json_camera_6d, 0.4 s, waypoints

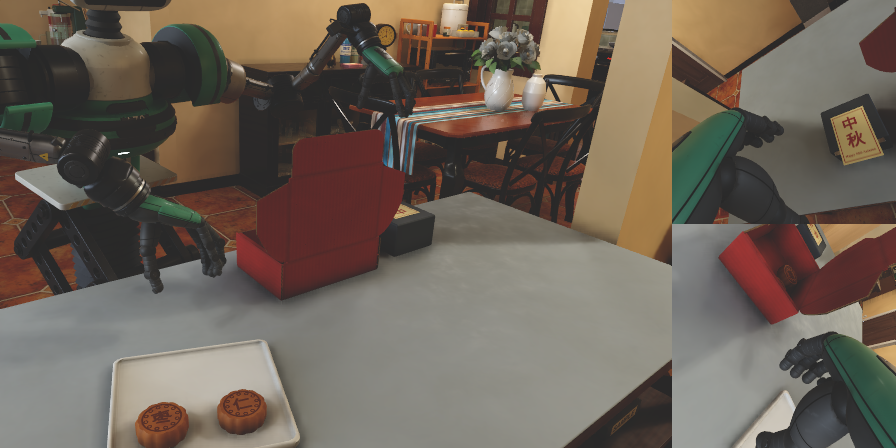R -230 77 817, 15 97 19, 74 -24 63, 68, tips 15 5 124, 21 89 126, 4 88 126, -12 89 122, -27 87 110. L 105 -269 1260, -6 92 38, -80 -27 53, 96, tips 15 12 123, 21 -106 124, 4 -106 125, -13 -107 122, -28 -104 102. Base. Camera 503, 6 -92 -38
{"right": {"position": [-0.230, 0.077, 0.817], "rotation": [-0.661, -0.048, 0.749, 0.736, -0.235, 0.635], "gripper": 0.068, "thumb": [0.015, 0.005, 0.124], "index": [0.021, 0.089, 0.126], "middle": [0.004, 0.088, 0.126], "ring": [-0.012, 0.089, 0.122], "little": [-0.027, 0.087, 0.110]}, "left": {"position": [0.105, -0.269, 1.260], "rotation": [-0.591, 0.276, -0.758, -0.805, -0.268, 0.529], "gripper": 0.096, "thumb": [0.015, 0.012, 0.123], "index": [0.021, -0.106, 0.124], "middle": [0.004, -0.106, 0.125], "ring": [-0.013, -0.107, 0.122], "little": [-0.028, -0.104, 0.102]}, "base": [0.000, 0.000, 0.000]}

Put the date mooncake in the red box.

{"right": {"position": [-0.213, 0.153, 0.686], "rotation": [-0.633, -0.127, 0.763, 0.769, -0.210, 0.603], "gripper": 0.069, "thumb": [0.015, 0.005, 0.124], "index": [0.021, 0.089, 0.126], "middle": [0.004, 0.088, 0.126], "ring": [-0.012, 0.088, 0.122], "little": [-0.028, 0.090, 0.109]}, "left": {"position": [0.105, -0.269, 1.260], "rotation": [-0.591, 0.276, -0.758, -0.805, -0.269, 0.529], "gripper": 0.096, "thumb": [0.015, 0.012, 0.123], "index": [0.021, -0.106, 0.124], "middle": [0.004, -0.106, 0.125], "ring": [-0.013, -0.107, 0.122], "little": [-0.028, -0.104, 0.102]}, "base": [0.000, 0.000, 0.000]}
